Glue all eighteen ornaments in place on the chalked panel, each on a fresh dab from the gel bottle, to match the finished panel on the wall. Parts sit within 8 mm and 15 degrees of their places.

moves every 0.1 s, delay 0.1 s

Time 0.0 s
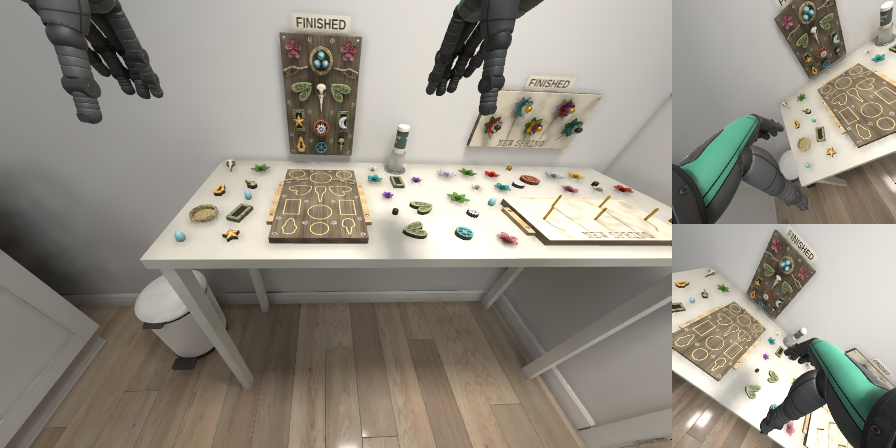C540 R540511331500600501485499599096t515488623i521606624m504606625r487607622l472604602e608509272 L442515318500600500516500401096t515512623i521394624m504394625r487393622l472396602e390507244 E491524

hold
R500497499 L500497499
R500491498e498497502 L500491498e501501505
R500484497501500500500e498492502 L501484498501500500500e503498507
R500478497e498486500 L501478498e504491505
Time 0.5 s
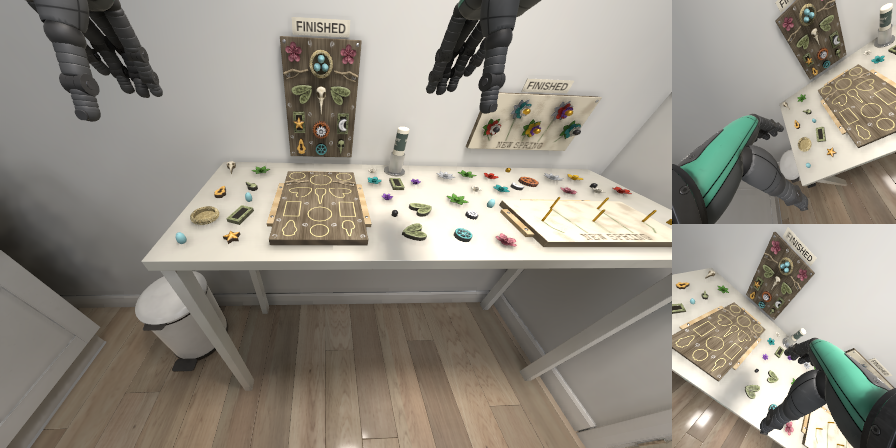C540 R540511331500600501485499599096t515488623i521606624m504606625r487607622l472604602e607511273 L442514319500600500516500401096t515512623i521394624m504394625r487393622l472396602e390510246 E491524

R500475498e496482500 L500475497e505487504
R501472499e495479500 L500472498e507484504
R500474500500500500500e496479498 L500474500e506483502
R500480501e498480497 L500480501e504483499
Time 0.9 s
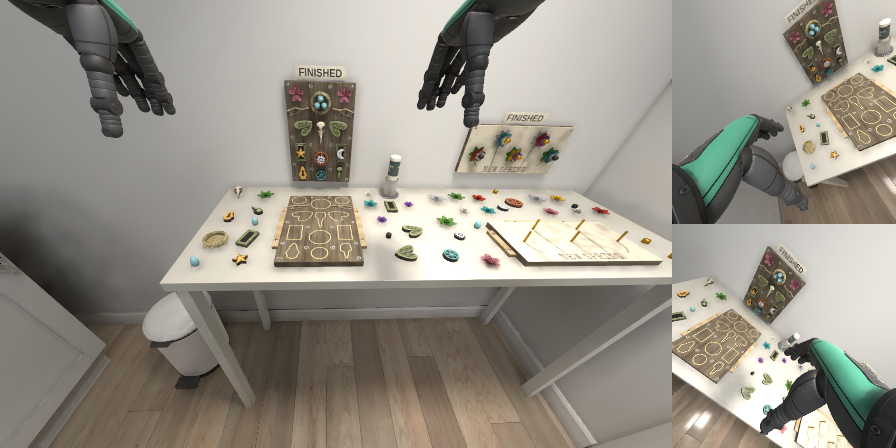C536 R539512337500600502485498599096t515488623i521606624m504606625r487607622l472604602e604516280 L441515324501600501517501401096t515512623i521394624m504394625r487393622l472396602e392517254 E491524

R500480501e499480496 L500481501e504484499
R500479500e498479496 L500479500e504483499
R500481499e498482497 L500481500e503484499
R500482500e498482497 L500482500e504485499
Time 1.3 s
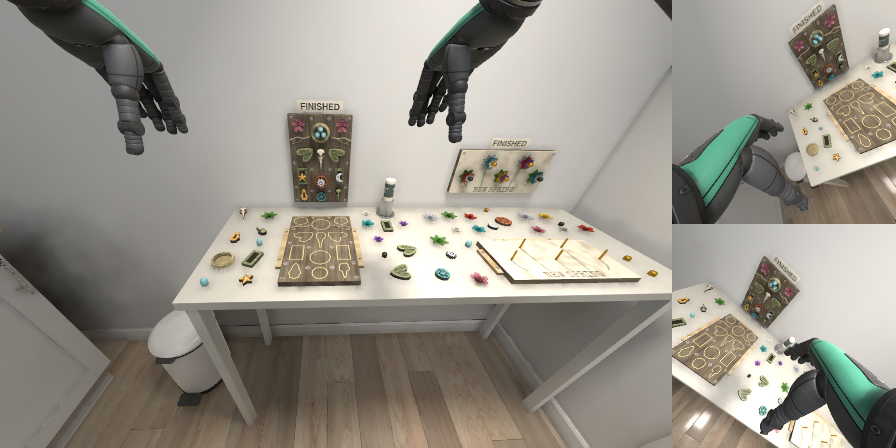C533 R538514342500600502485498599096t515488623i521606624m504606625r487607622l472604602e602518284 L440518329501600501517501401096t515512623i521394624m504394625r487393622l472396602e393521259 E491524

R499482501e498482497 L500482501e504486500
R500483501e498483498 L500483501e504487500
R500481501e498481497 L501481500e504485500
R500482500e498482497 L500482500e504486501
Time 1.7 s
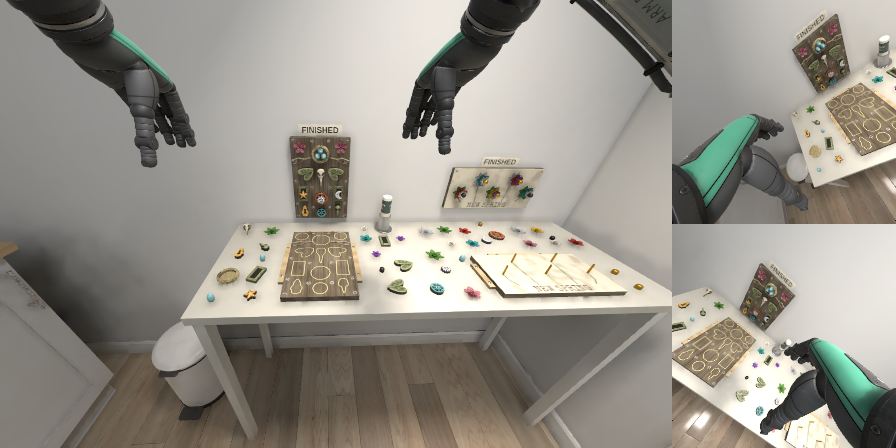C531 R538517347500600501485499599096t515488623i521606624m504606625r487607622l472604602e600520287 L439520334501600501517501401096t515512623i521394624m504394625r487393622l472396602e394525263 E491524

R500486500e499486498 L500486500e503489501
R500485501e498485499 L500485501e505489502
R500484501e498483498 L500483502e506489501
R500488501499500500500e499486499 L500488501e505492502
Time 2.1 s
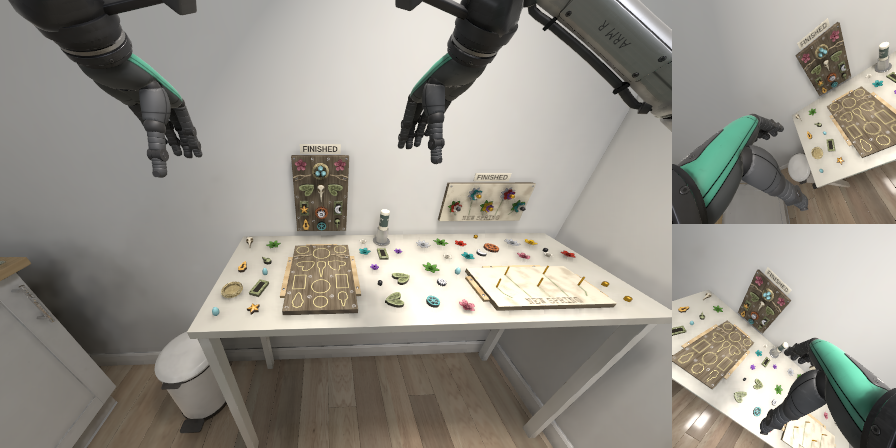C529 R537519351500600501485499599096t515488623i521606624m504606625r487607622l472604602e599521290 L439522338501600501517501401096t515512623i521394624m504394625r487393622l472396602e396528267 E491524

R500494501e499492500 L500494501e504498503
L500499501e503503503
L500502500499500500500
R500499501 L500499500
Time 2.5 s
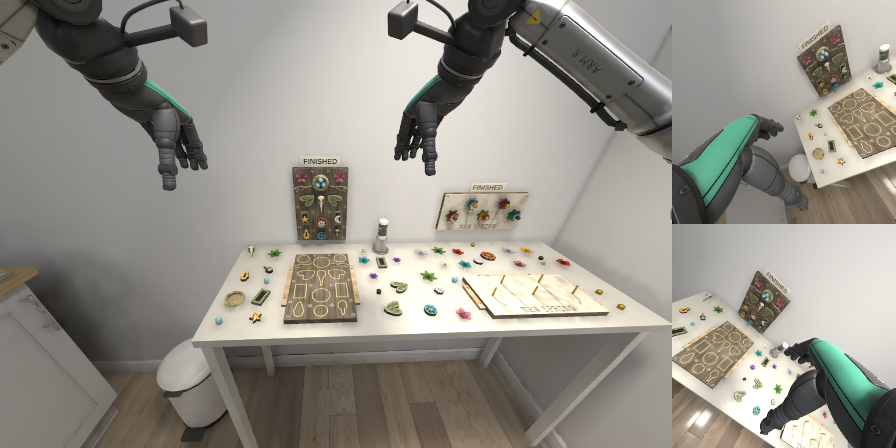C528 R536522353500600500485500599096t515488623i521606624m504606625r487607622l472604602e598523291 L438525340501600500517500401096t515512623i521394624m504394625r487393622l472396602e397532270 E491524

hold
hold
hold
Li501500500r500508501l500501501
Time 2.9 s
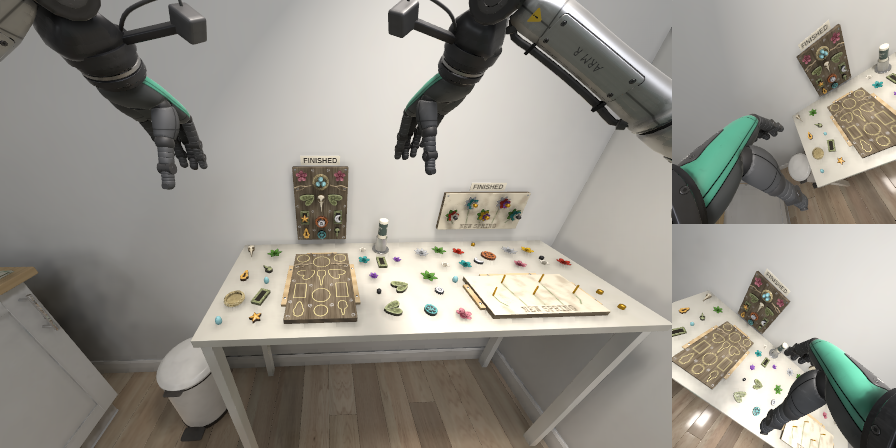C529 R537522353500600501485499599096t515488623i521606624m504606625r487607622l472604602e598523291 L438525340501600500517500401096t515512623i521394624m504394625r487393622l472396602e397532270 E491524

Li502500500m501500500r500538496l502520507
Li502500500m502500500r502562471l505552498
Lr502552451l507561471
Lr503524452l505539452
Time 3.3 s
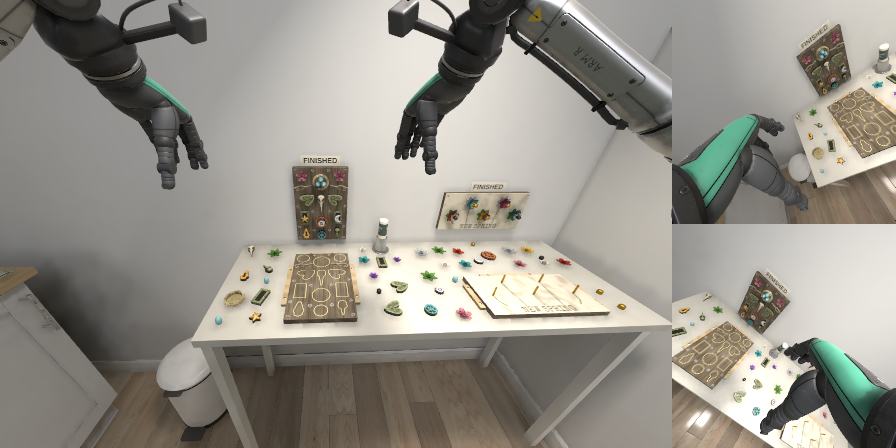C529 R537522353500600501485499599096t515488623i521606624m504606625r487607622l472604602e598523291 L438525340501600500517500401096t515512623i523395624m505394625r488448604l475437606e398532270 E491524

Lr501504474l502512465
Ll500500484
L500499500r500500498l500499495
Lr500500499
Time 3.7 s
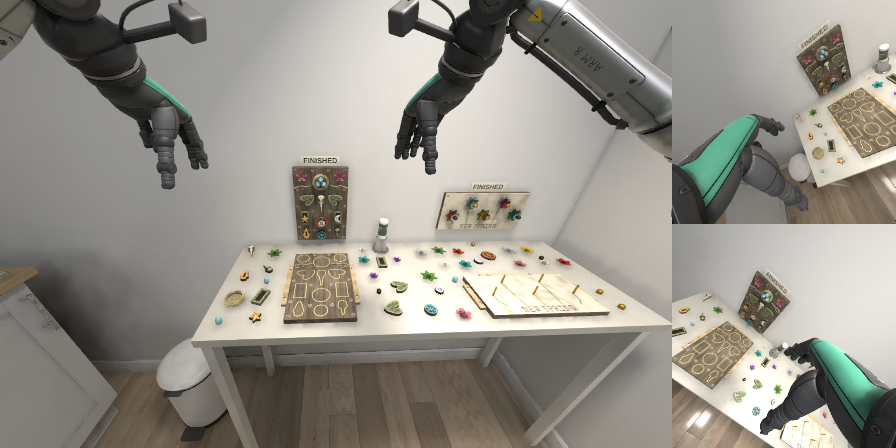C529 R537521353500600501485499599096t515488623i521606624m504606625r487607622l472604602e598523291 L438525340501600500517500401096t515512623i523394624m506394625r490460567l478462562e397532270 E491524

Ri501500500r500492501l500499501
Ri502500500m501500500r500462496l502480507
Rm502500500r502438471l505448498
Ri502500500m502500500r503448450l507439471
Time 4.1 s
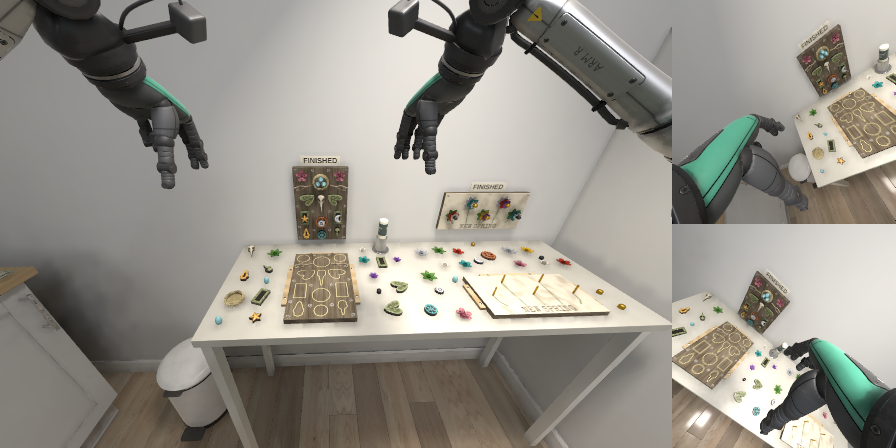C529 R537521353500600501485499599096t515488623i523605624m505606625r487579621l473590608e598523291 L438525340501600500517500401096t515512623i523394624m506394625r490460566l478461560e398532270 E491524

Rr503476452l505461452
Rl502488465
Rl500500484
Rl500501495
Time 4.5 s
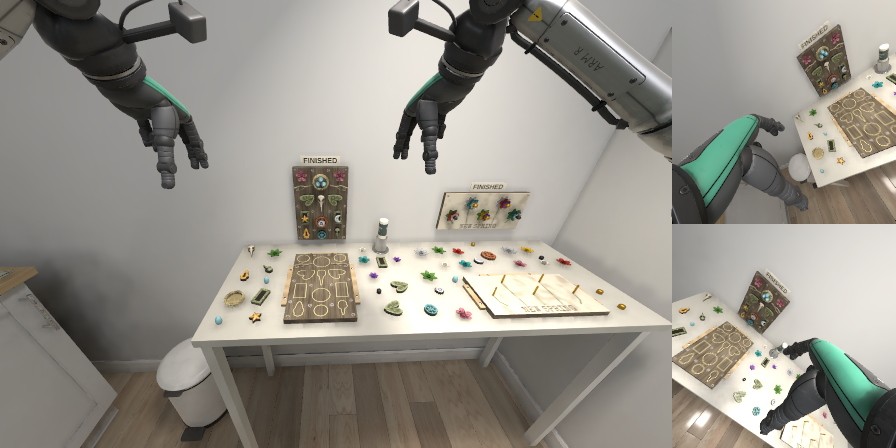C529 R537521353500600501485499599096t515488623i524605624m506606625r490540567l479538564e598523291 L438525340501600500517500401096t515512623i523394624m506394625r490460566l478461560e398532270 E491524

B501500499
B506498494
B512496488
B518493481
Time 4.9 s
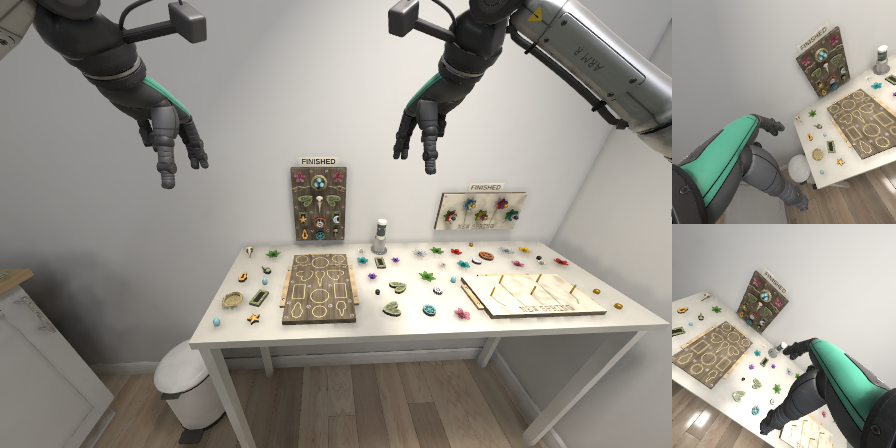C528 R537521353500600501485499599096t515488623i524605624m506606625r490540567l478539560e598523292 L438524340501600500517500401096t515512623i523394624m506394625r490460566l478461560e398532270 E491524

B523491476
B527489471
B531488467
B534487463
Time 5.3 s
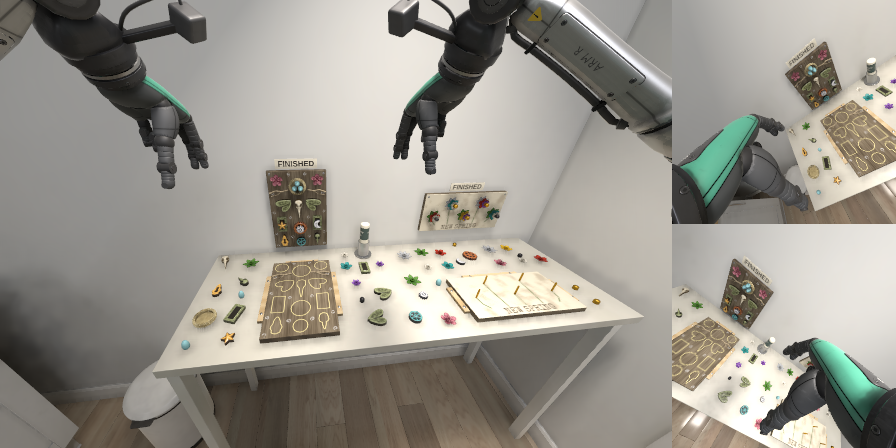C529 R537521353500600501485499599096t515488623i524605624m506606625r490540567l478539560e597523290 L438525340501600500517500401096t515512623i523394624m506394625r490460566l478461560e397532266 E491524

B536486461
B536485460
B536485461
B536486462
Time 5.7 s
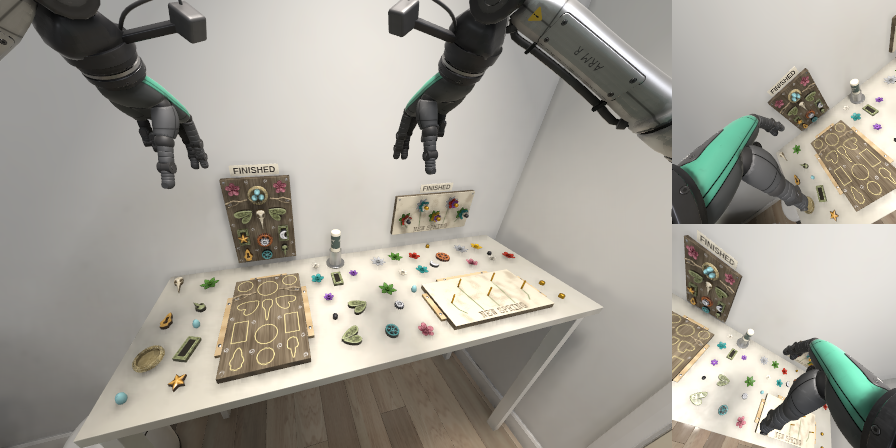C529 R537521353500600501485499599096t515488623i524605624m506606625r490540567l478539560e597523290 L438525340501600500517500401096t515512623i523394624m506394625r490460566l478461560e397532266 E491524

B534487464
B531488467
B526490471
B522492476
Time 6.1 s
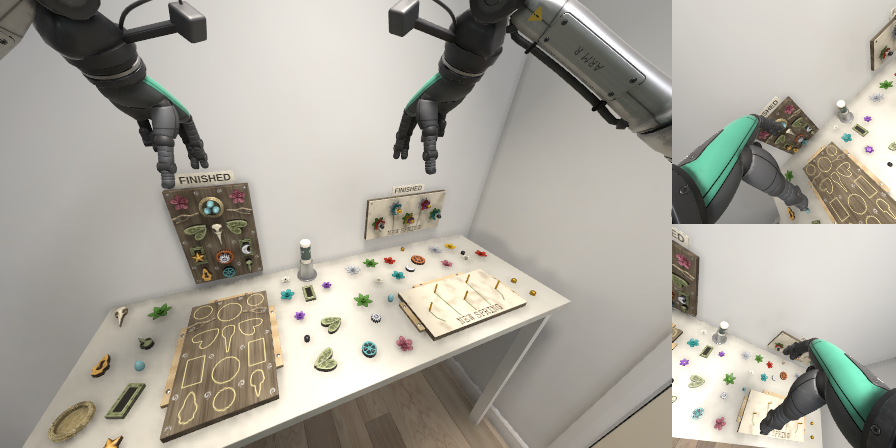C529 R537522353500600500485500599096t515488623i524605624m506606625r490540567l478539560e598523290 L438525340501600500517500401096t515512623i523394624m506394625r490460566l478461560e398532269 E491524

B517494482
B511496488
B505498494
hold
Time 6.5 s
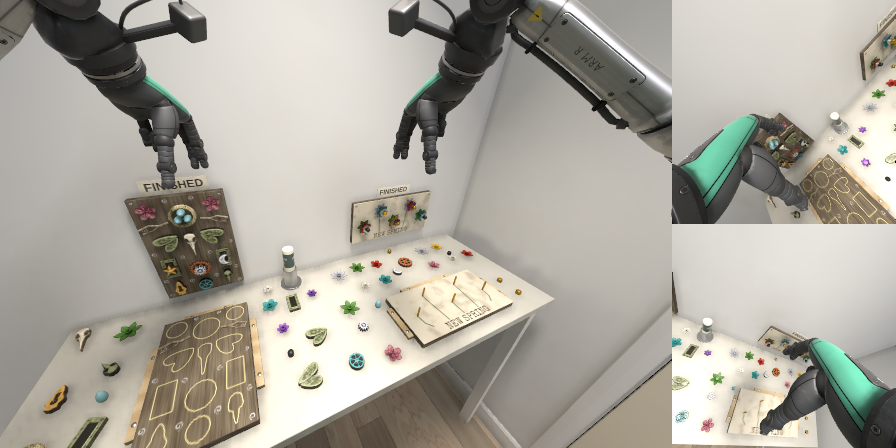C529 R537522353500600500485500599096t515488623i524605624m506606625r490540567l478539560e598523290 L438525340500600500517500401096t515512623i523394624m506394625r490460566l478461560e397532268 E491524

hold
hold
hold
hold
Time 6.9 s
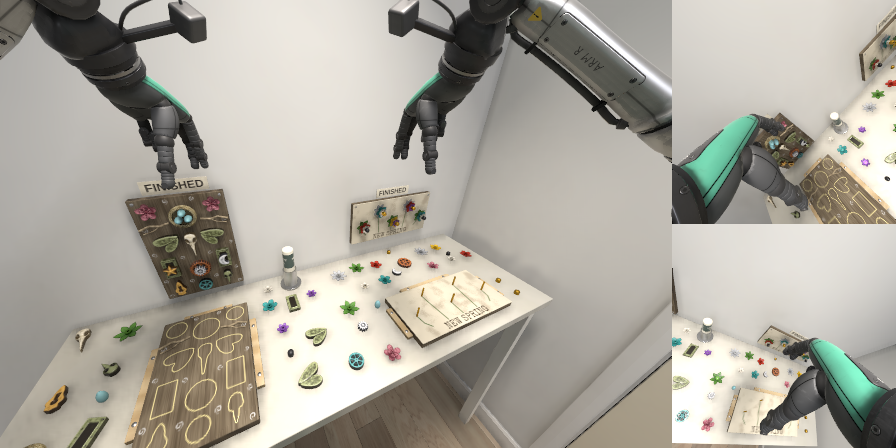C528 R537521353500600501485499599096t515488623i524605624m506606625r490540567l478539560e599523291 L438525340501600500517500401096t515512623i523394624m506394625r490460566l478461560e398532270 E491524

E499505
E495525
E491551
E488569
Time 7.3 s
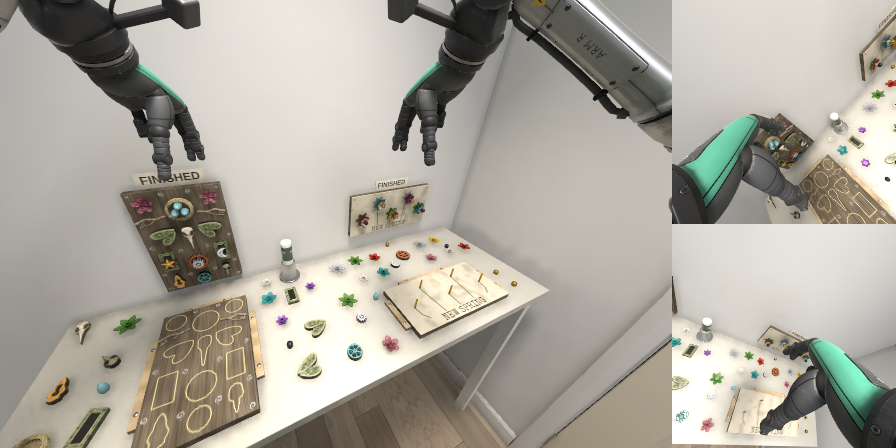C532 R535520354500600501483499599096t515488623i524605624m506606625r490540567l478539560e598522292 L437523339501600500518500402096t515512623i523394624m506394625r490460566l478461560e397531269 E491527

E488565
E492543
hold
hold
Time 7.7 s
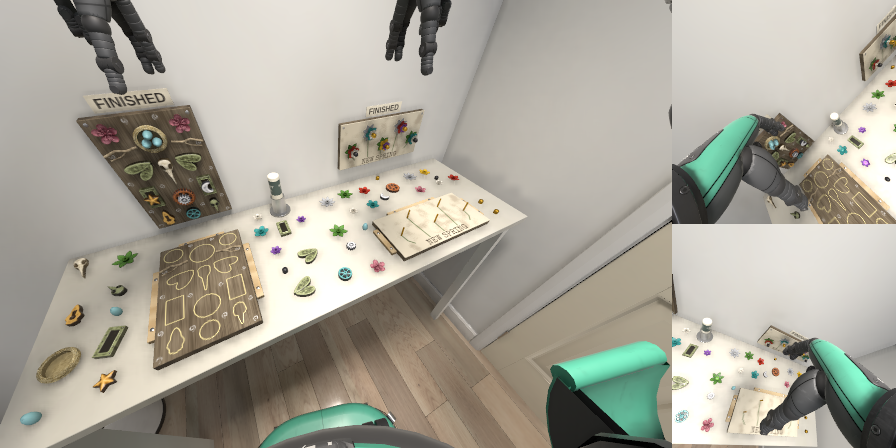C546 R529514357500600501479499598096t515488623i524605624m506606625r490540567l478539560e594516299 L432518338501600500522500403096t515512623i523394624m506394625r490460566l478461560e395525266 E488541

hold
hold
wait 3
R498500500500500501500
R495502499499499503500
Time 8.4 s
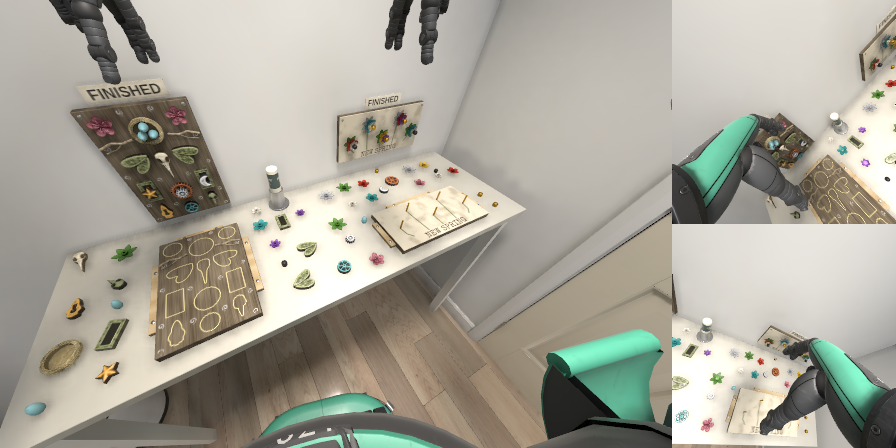C547 R529514357500600501479499598096t515488623i524605624m506606625r490540567l478539560e594516299 L432517338501600500523500403096t515512623i523394624m506394625r490460566l478461560e395525266 E488542

R491503499498498506500
R487505499497498509500e502501499
R483506498496498511500e503500498
R479506496495498514500e503503499
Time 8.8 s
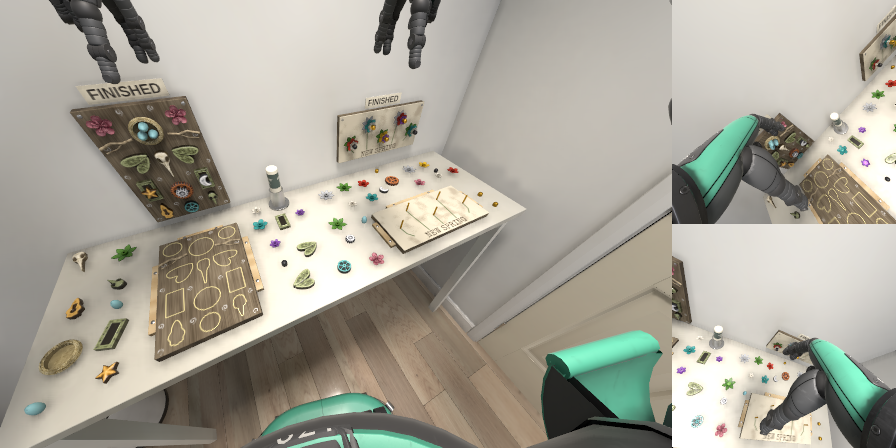C547 R524516357490599497476501597096t515488623i524605624m506606625r490540567l478539560e595516299 L432517338501600500523500403096t515512623i523394624m506394625r490460566l478461560e395525266 E488542

R474506494493498518500e504506499
R471505493491499521500e504507499
R470503491489499523500e505506498
R469500490486500526500e506509498
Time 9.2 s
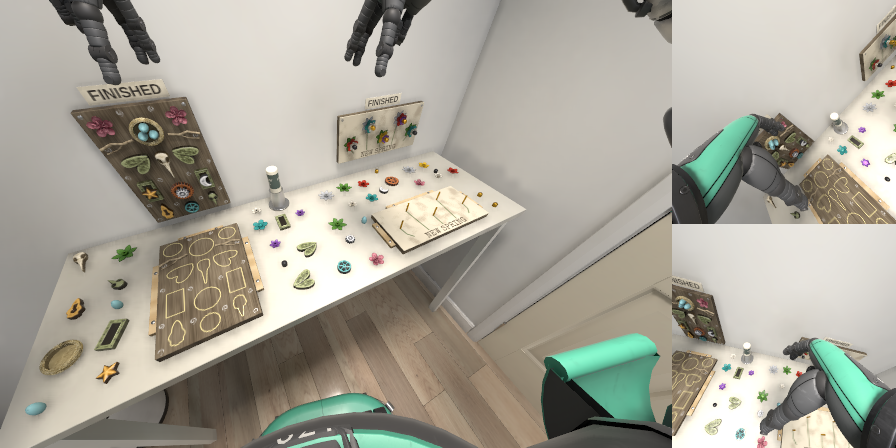C547 R511518354463592485473505596096t515488623i524605624m506606625r490540567l478539560e596519299 L432517338501600500523500403096t515512623i523394624m506394625r490460566l478461560e395525266 E488542

R468495490483501529500e506509497
R469490490480503532500e506510498
R473485493476505534500e508511497
R478478497473507536500e508509496
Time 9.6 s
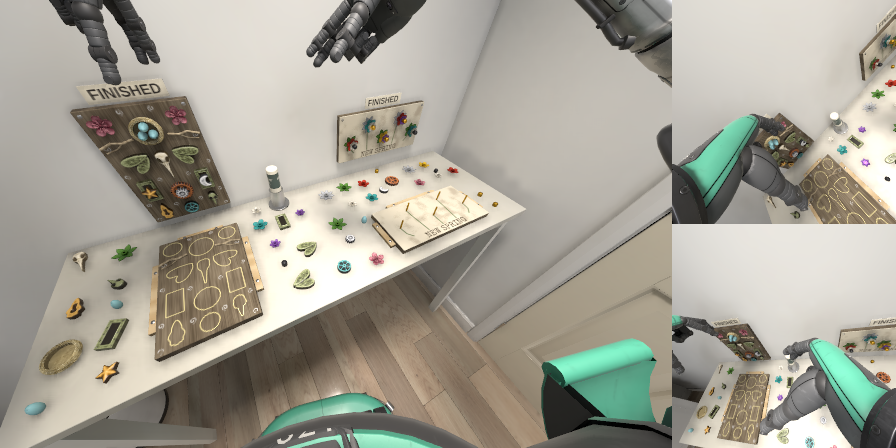C547 R496514349428560466470518594096t515488623i524605624m506606625r490540567l478539560e598522298 L432517338501600500523500403096t515512623i523394624m506394625r490460566l478461560e395525266 E488542

R484475503469509537500e509511495
R492473511465511539500e507511496
R502473522462513540500e509511494
R513476533459515540500e509509493
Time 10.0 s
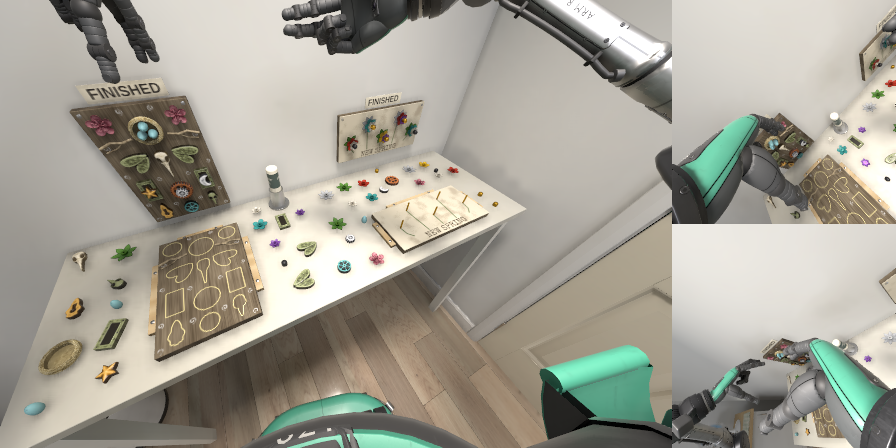C547 R489501351407493464465544583096t515488623i524605624m506606625r490540567l478539560e601527296 L432517338501600500523500403096t515512623i523394624m506394625r490460566l478461560e395525266 E488542

R524486543456517540500e508511494
R535496553454519541500e509512493
R546514559453521541500e509512493
R556532561451524540500e509509492
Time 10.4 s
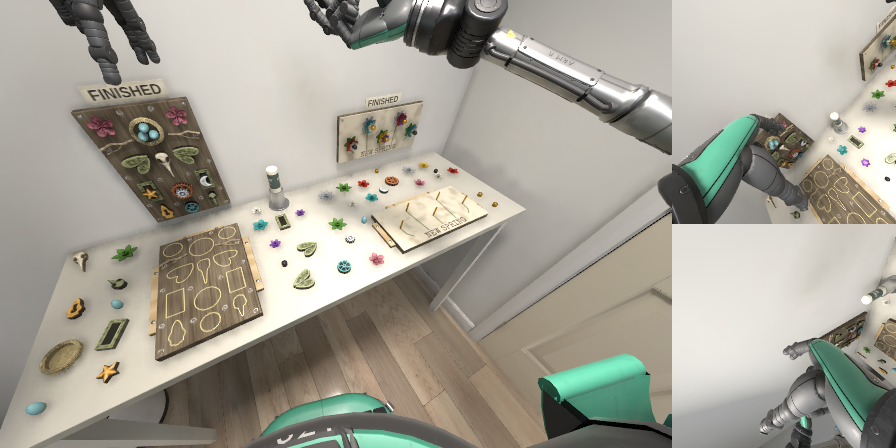C547 R502494374429432515449566556096t515488623i524605624m506606625r490540567l478539560e605531294 L432517338501600500523500403096t515512623i523394624m506394625r490460566l478461560e395524266 E488542

R563551558450527539500e509509491
R568569548450529538500e508509491
R571590534450532536500e508509491
R572600516451535534500e507507492
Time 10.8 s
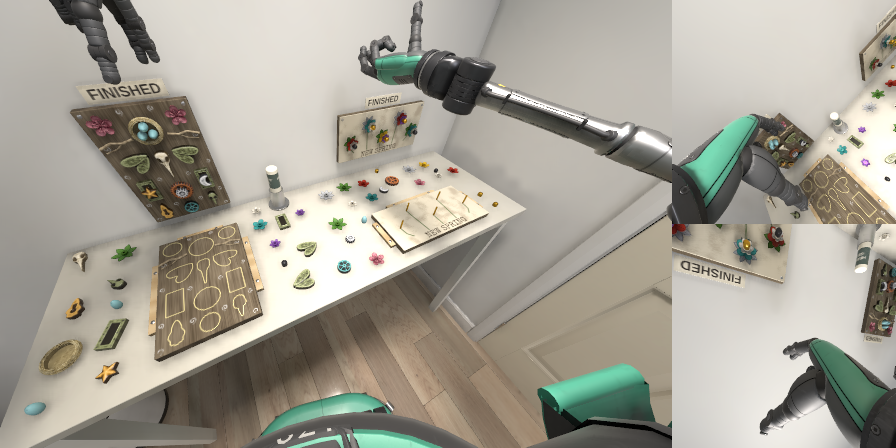C547 R537525402499453588426559531096t515488623i524605624m506606625r490540567l478539560e610536289 L432517338501600500523500403096t515512623i523394624m506394625r490460566l478461560e395525266 E488542

R569600499453536531500
R557569488461532527500
R540524486471524524500
R525491488479516523500e502497497
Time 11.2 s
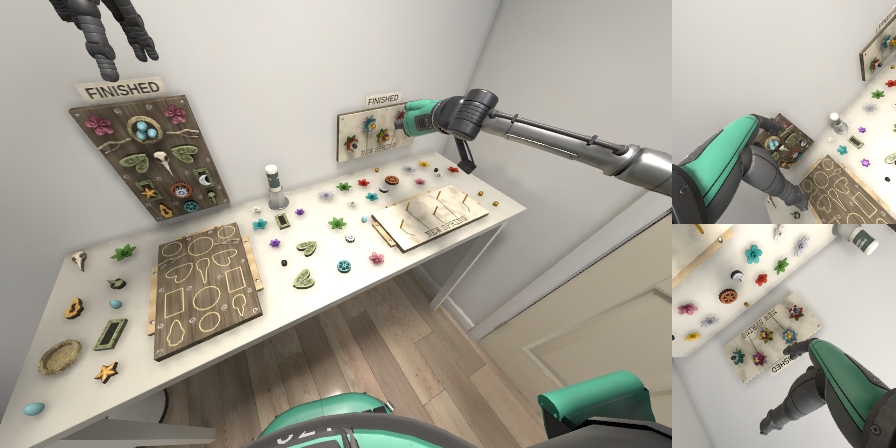C547 R562557399545513588419547535096t515488623i524605624m506606625r490540567l478539560e612537286 L432517338501600500523500403096t515512623i523394624m506394625r490460566l478461560e395524266 E488542

R515477488483511523500e502500497
R509476485484507523500e501497499
R503475483484503522500e503496496
R498473481486500521500e503496496
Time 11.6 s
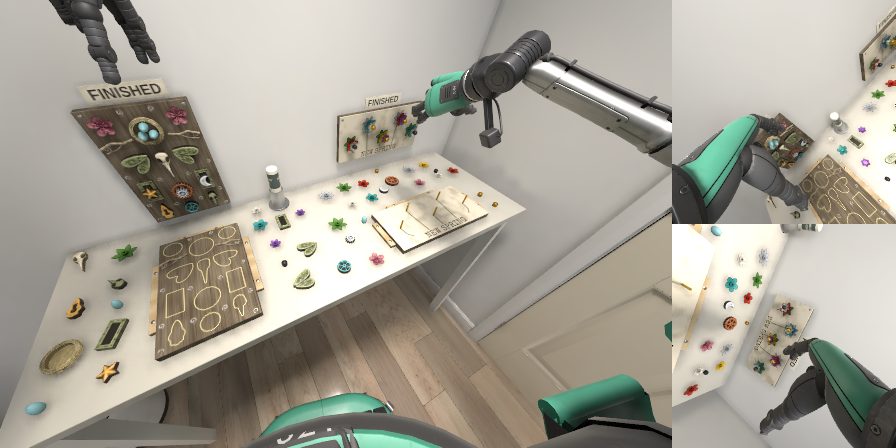C547 R568550393546551573411527537096t515488623i524605624m506606625r490540567l478539560e614536284 L432517338501600500523500403096t515512623i523394624m506394625r490460566l478461560e395525266 E488542

R496472478487498520500e502497497
R494472476488496520500e503498496
R493479478486497521500
R496506486480504522500
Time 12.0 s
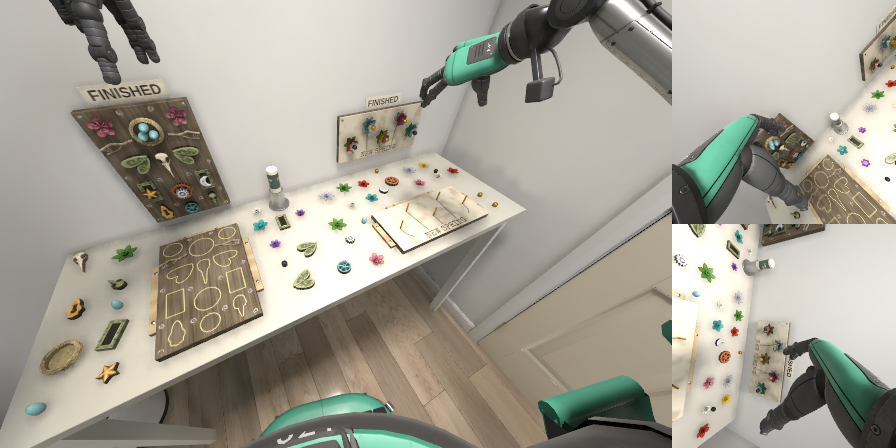C547 R565539383523575562405505530096t515488623i524605624m506606625r490540567l478539560e615535283 L432517338501600500523500403096t515512623i523394624m506394625r490460566l478461560e395525266 E488542

R501537497476513521500
R506555504476518516500
R508555505478519512500e498506502
R508549502481518509500e499503501
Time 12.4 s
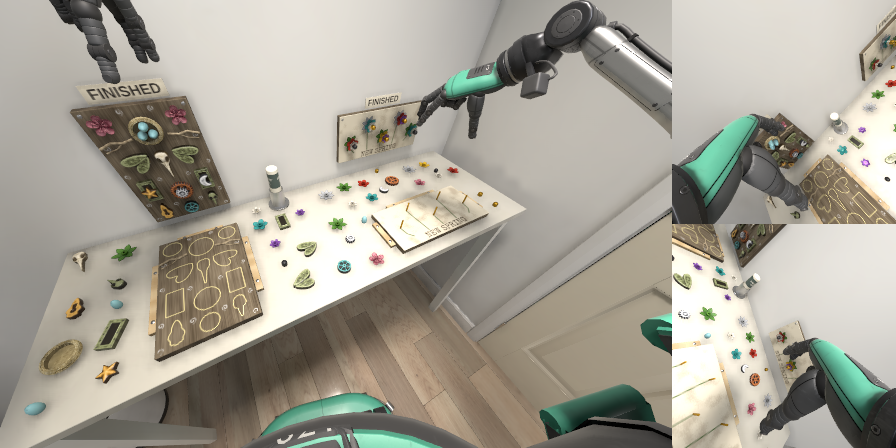C547 R566556380508595529413492549096t515488623i524605624m506606625r490540567l478539560e614537283 L432517338501600500523500403096t515512623i523394624m506394625r490460566l478461560e395525266 E488542

R507541500485515506500e499503501
R507534499488513505500
R506527499490511504500
R505521499493508503500
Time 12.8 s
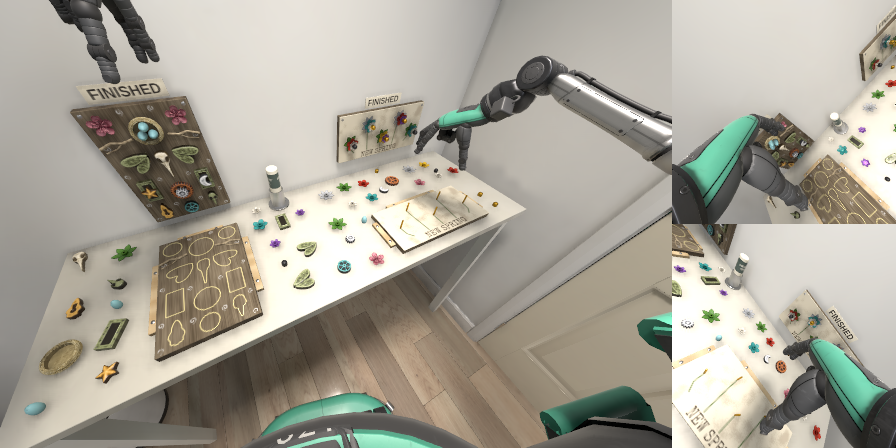C547 R569574380502600506427497569096t515488623i524605624m506606625r490540567l478539560e614539284 L432517338501600500523500403096t515512623i523394624m506394625r490460566l478461560e395525266 E488542

R503513499496505502500
R501506499498503500500
hold
R499499499500500500500
